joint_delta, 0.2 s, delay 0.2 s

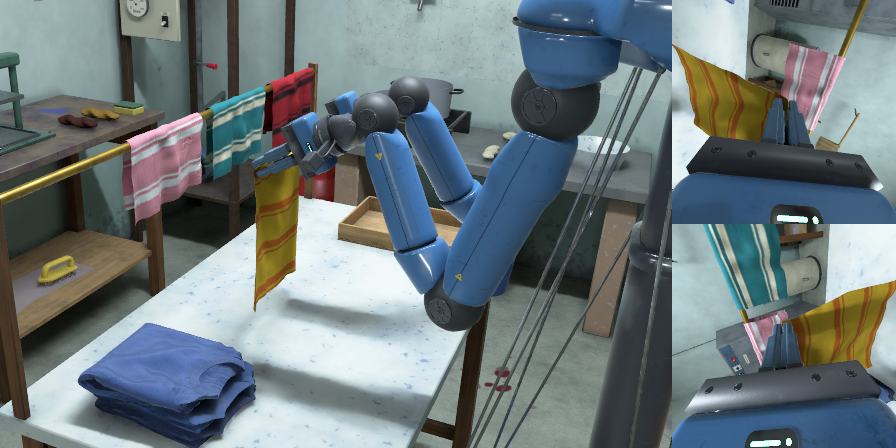R joints -29 15 134 -23 -90 -77, 559 -47 340, 88 5 -47, -47 -3 -88, 2. L joints -15 12 141 -16 -94 -81, 550 151 341, 86 5 -50, 50 3 87, 8. Torso joints 670. Base. Camera -15 1239 759, 33 -86 -39, -92 -38 5

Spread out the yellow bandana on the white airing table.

R573536447649497420499 L456524463391455566497 B500500500
